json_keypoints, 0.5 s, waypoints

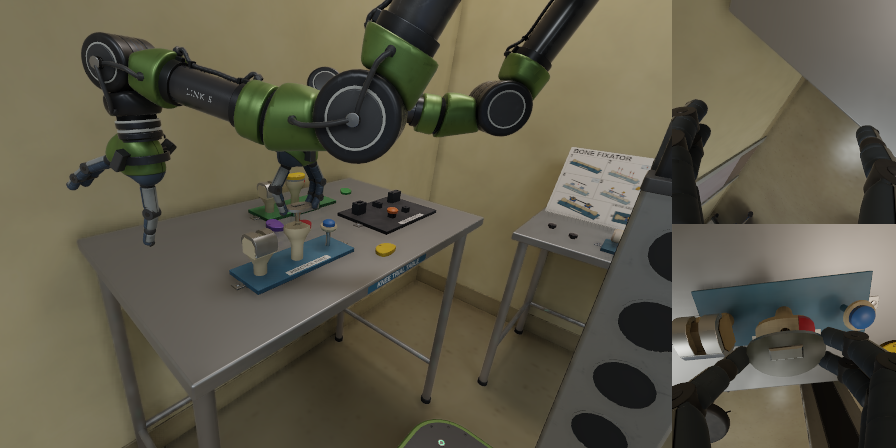R 464 178 992, 0 -2 -100, -1 -100 2, 59, tips 0 -37 145, 12 40 147, -12 37 147. L 571 488 1019, 49 27 -83, -73 -40 -56, 126, tips 0 75 145, 12 -74 147, -12 -74 147. Base. Camera -66 633 1240, 62 -68 -38, -72 -69 6
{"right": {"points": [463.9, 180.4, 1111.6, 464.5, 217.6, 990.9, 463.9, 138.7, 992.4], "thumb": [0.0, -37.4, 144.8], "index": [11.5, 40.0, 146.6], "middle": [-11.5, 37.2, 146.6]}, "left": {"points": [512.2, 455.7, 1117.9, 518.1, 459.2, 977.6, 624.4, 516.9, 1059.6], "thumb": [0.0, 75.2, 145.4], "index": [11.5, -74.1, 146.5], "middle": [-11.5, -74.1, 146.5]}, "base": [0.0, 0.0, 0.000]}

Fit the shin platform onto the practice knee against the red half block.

{"right": {"points": [464.5, 179.9, 1101.3, 464.6, 209.4, 980.6, 464.7, 145.2, 982.0], "thumb": [0.0, -10.0, 137.1], "index": [11.5, 16.0, 141.6], "middle": [-11.5, 13.4, 141.6]}, "left": {"points": [512.0, 455.7, 1117.7, 518.1, 459.8, 977.4, 624.5, 516.7, 1059.7]}, "base": [0.1, 0.2, 0.000]}
